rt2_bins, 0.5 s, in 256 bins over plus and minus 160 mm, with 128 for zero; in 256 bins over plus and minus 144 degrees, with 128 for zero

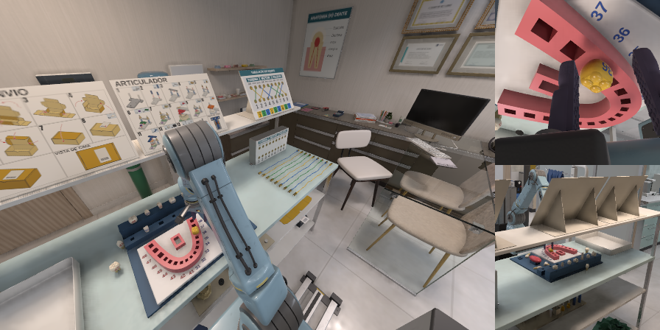R 510 -34 99, 4 9 -100, -76 -65 -9, 40. Base. Camera 5 124 696, 61 -57 -56, -68 -73 0

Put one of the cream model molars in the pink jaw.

0 154 89 118 135 130 94 100 128 128 128
